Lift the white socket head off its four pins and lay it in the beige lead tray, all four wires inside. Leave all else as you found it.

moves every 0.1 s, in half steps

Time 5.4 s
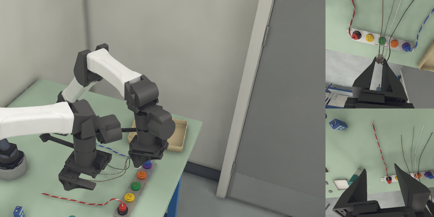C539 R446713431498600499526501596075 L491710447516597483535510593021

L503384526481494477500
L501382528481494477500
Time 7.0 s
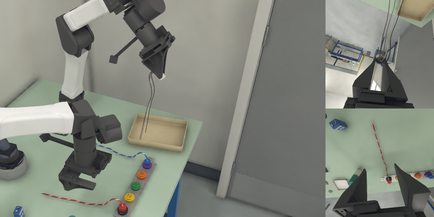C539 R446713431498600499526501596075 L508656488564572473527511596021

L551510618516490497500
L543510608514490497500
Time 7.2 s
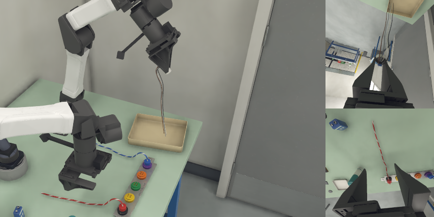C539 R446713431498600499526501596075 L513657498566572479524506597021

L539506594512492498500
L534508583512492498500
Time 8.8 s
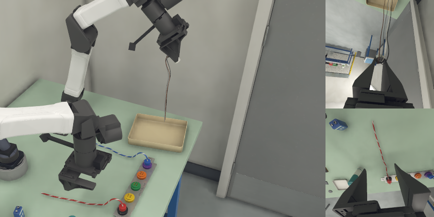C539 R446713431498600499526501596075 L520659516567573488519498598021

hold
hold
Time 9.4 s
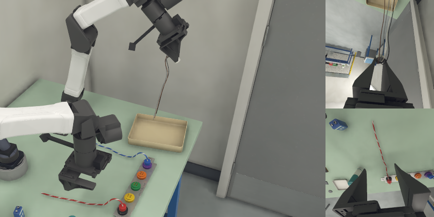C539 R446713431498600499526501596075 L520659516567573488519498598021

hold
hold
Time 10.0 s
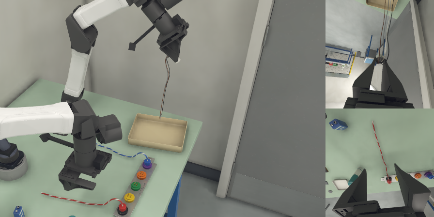C539 R446713431498600499526501596075 L520659516567573488519498598021

hold
hold
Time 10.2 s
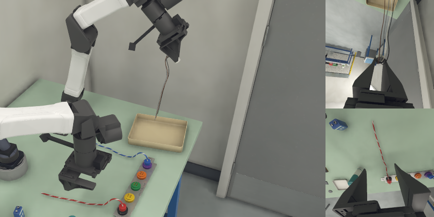C539 R446713431498600499526501596075 L520659516567573488519498598021

hold
hold
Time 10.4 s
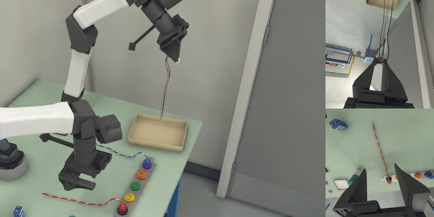C539 R446713431498600499526501596075 L520659516567573488519498598021

hold
hold
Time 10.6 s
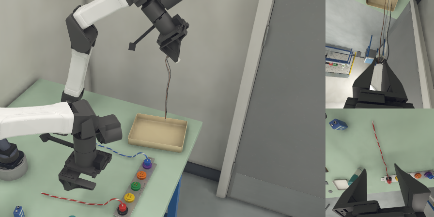C539 R446713431498600499526501596075 L520659516567573488519498598021

hold
hold
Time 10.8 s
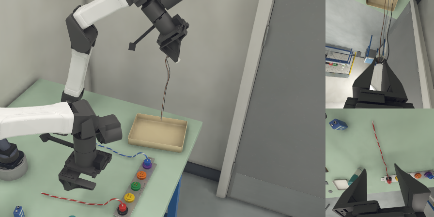C539 R446713431498600499526501596075 L520659516567573488519498598021

hold
hold
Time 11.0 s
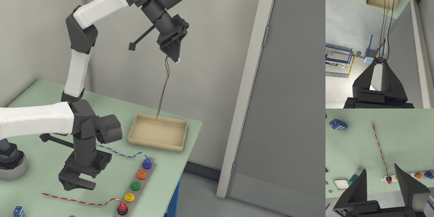C539 R446713431498600499526501596075 L520659516567573488519498598021

hold
hold
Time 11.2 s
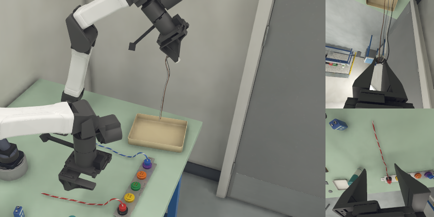C539 R446713431498600499526501596075 L520659516567573488519498598021

hold
hold
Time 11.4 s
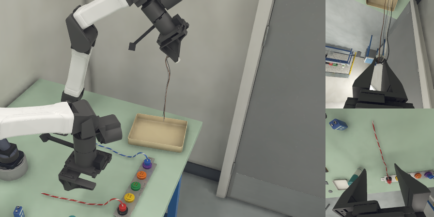C539 R446713431498600499526501596075 L520659516567573488519498598021

hold
hold
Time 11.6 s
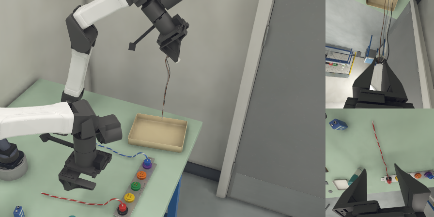C539 R446713431498600499526501596075 L520659516567573488519498598021

hold
hold
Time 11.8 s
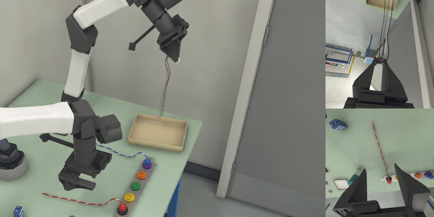C539 R446713431498600499526501596075 L520659516567573488519498598021

hold
hold
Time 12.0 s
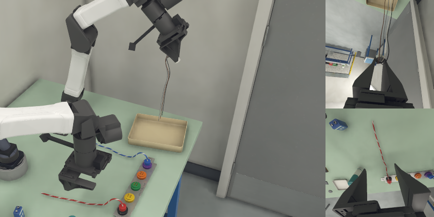C539 R446713431498600499526501596075 L520659516567573488519498598021

hold
hold
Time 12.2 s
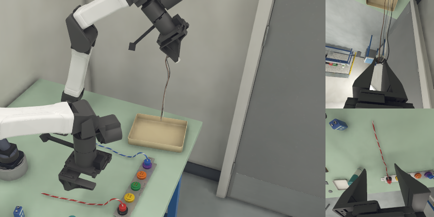C539 R446713431498600499526501596075 L520659516567573488519498598021

hold
hold
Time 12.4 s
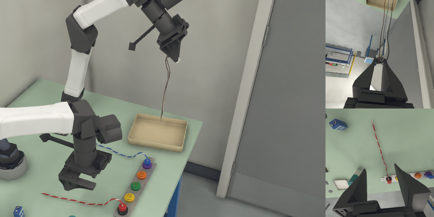C539 R446713431498600499526501596075 L520659516567573488519498598021

hold
L503510504500500502500
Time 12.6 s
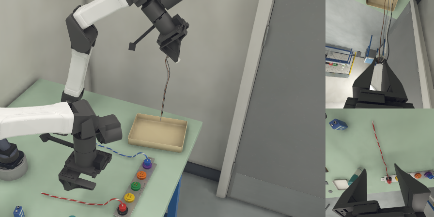C539 R446713431498600499526501596075 L520659516567573488519498598021

L503524506501500504500
L503546506502500510500
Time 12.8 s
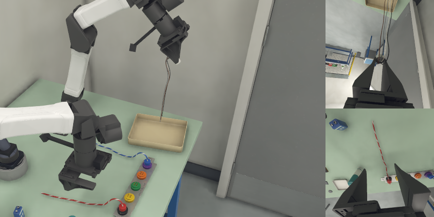C539 R446713431498600499526501596075 L520661516566574489519498598021

L497562505503500514500
L483572509503500516500
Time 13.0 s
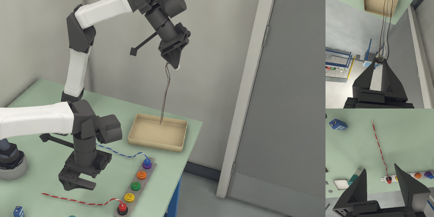C539 R446713431498600499526501596075 L520667517562578490519498598021

L468578514503500518500
L450578516503500518500
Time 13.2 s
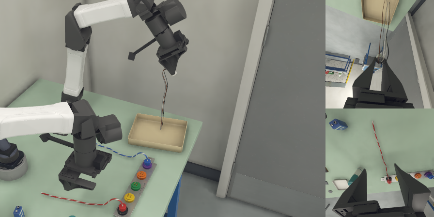C539 R446713431498600499527501596075 L517674518557581491518498598021

L441574511502500520500
L439572500500502520500
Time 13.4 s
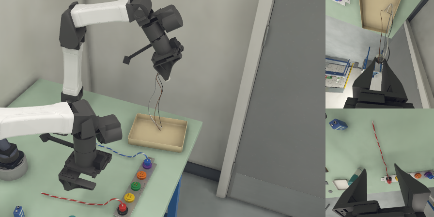C539 R446713431498600499526501596075 L512681518552585491519499598021

L444572486500502520500
L452576473500502522500
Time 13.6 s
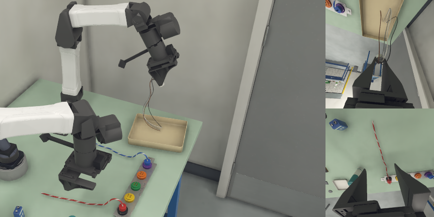C539 R446713431498600499526501596075 L507687517547588491519500598021

L461578457498502523500
L473580446498502523500
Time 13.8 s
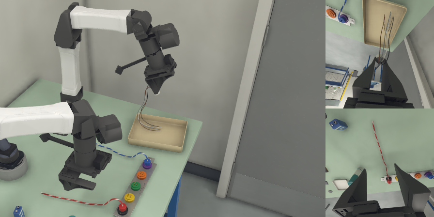C539 R446713431498600499526501596075 L504694514540591490520502598021

L489582445498502521500
L507590450500502522500
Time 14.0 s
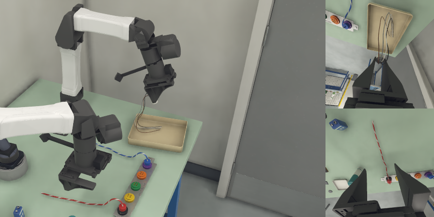C539 R446713431498600499526501596075 L503700509535593489520504598021

L520594457502500522500
L532594467505500524500
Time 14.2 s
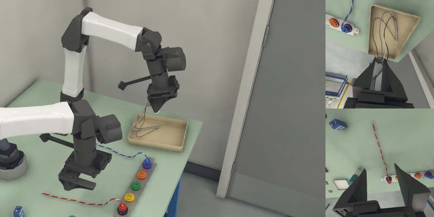C539 R446713431498600499526501596075 L506708505529595490520504598021

L542592476505500524500
L551586482506502521500
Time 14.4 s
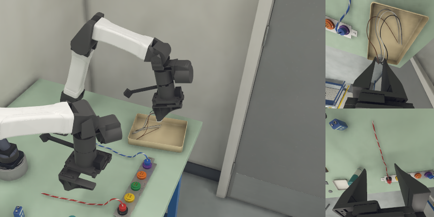C539 R446713431498600499526501596075 L509716504522597492520504598021

L558580483506502519500
L555578487506502521500
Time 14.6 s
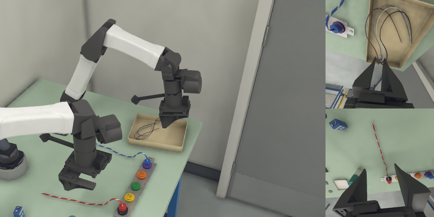C539 R446713431498600499526501596075 L514723503517598493520503598021

L545580491504502522500
L532576496504500522500
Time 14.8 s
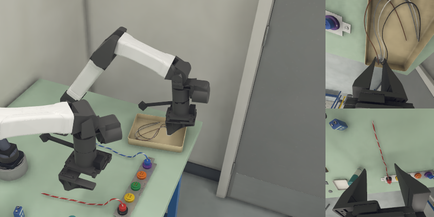C539 R446713431498600499526501596075 L518729502511599494520503598021

L520568500505500517500
L513554502505500513500
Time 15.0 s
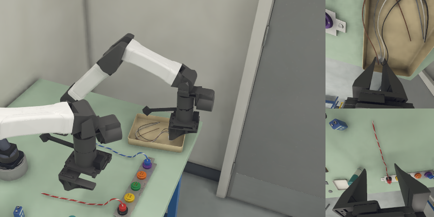C539 R446713431498600499526501596075 L520735502506600496520503598021

L509540504502500510500
L505524503
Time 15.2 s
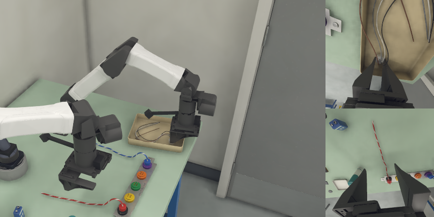C539 R446713431498600499526501596075 L521738502503600496520503598021

hold
hold
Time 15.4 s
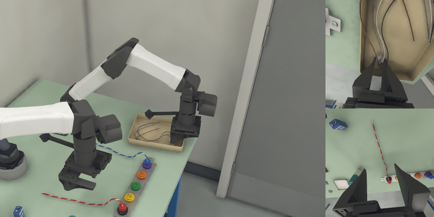C539 R446713431498600499526501596075 L521738502503600496520503598021

L500504502500500502517
L500502502
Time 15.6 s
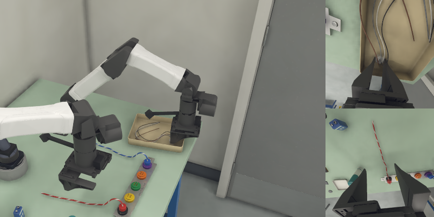C539 R446713431498600499526501596075 L521738502504600496520503598034

L500502502
L500500502
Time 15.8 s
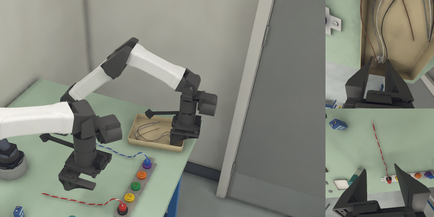C539 R446713431498600499526501596075 L521737502504600496520503598038

L501492504
L500480502
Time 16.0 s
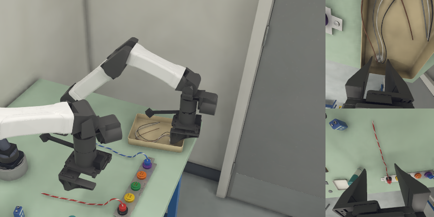C539 R446713431498600499526501596075 L521736502503600496520503598038

L498460502
L495440505
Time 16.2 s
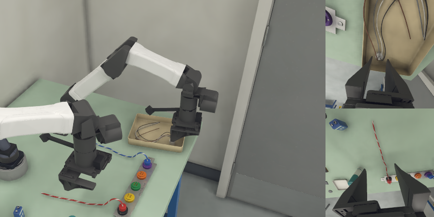C539 R446713431498600499526501596075 L521732502503600496520503598038

L480420512
L461408520502500502500
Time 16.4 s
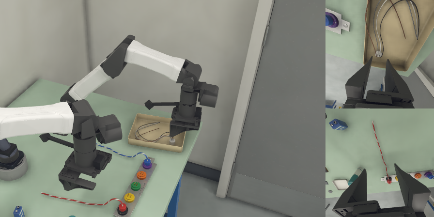C539 R446713431498600499526501596075 L519726503502600497520503598038

L434416529
L416438539
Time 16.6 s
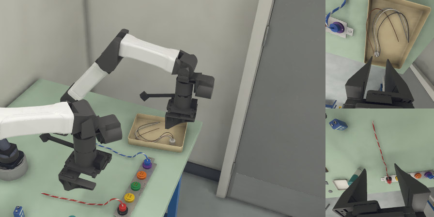C539 R446713431498600499526501596075 L514719505502600497520502598038

L397466546
L389488548
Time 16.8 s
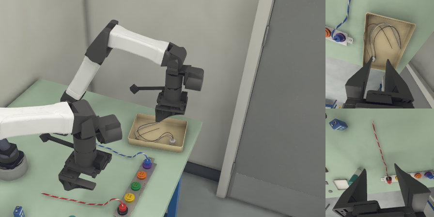C539 R446713431498600499526501596075 L505716509502600497520502598038

L399496544
L413498537
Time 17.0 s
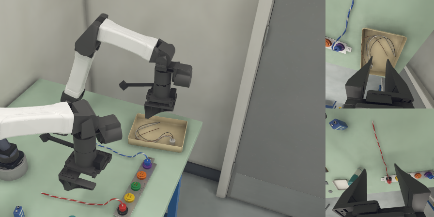C539 R446713431498600499526501596075 L496716513502600497520502598038

L437496531
L454498523
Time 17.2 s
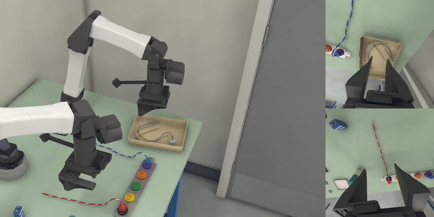C539 R446713431498600499526501596075 L491716515502600497520502598038

L474498513
hold
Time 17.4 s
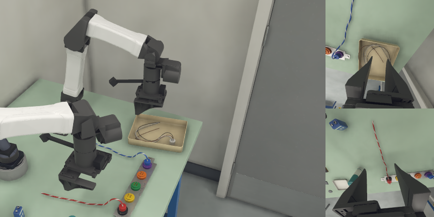C539 R446713431498600499526501596075 L488716516501600497520502598038

hold
L499500504
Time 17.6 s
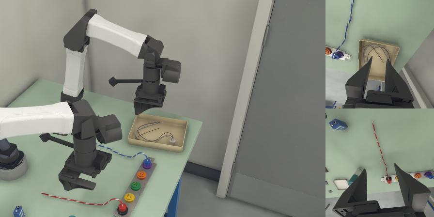C539 R446713431498600499526501596075 L488716516502600497520502598038

hold
L500500502
L510498498
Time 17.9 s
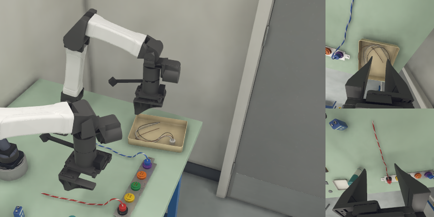C539 R446713431498600499527501596075 L488716516502600497520502598038

L519498494
L540498488500498500500
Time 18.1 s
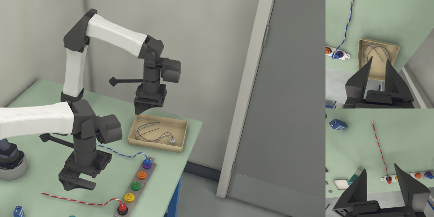C539 R446713431498600499526501596075 L489715516502600497520502598038

L559500478500496500500
L581504466500496500500
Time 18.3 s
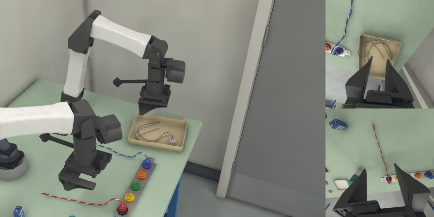C539 R446713431498600499526501596075 L494715514502600497519502598038

L595506455500496500500
L602516448500496500500
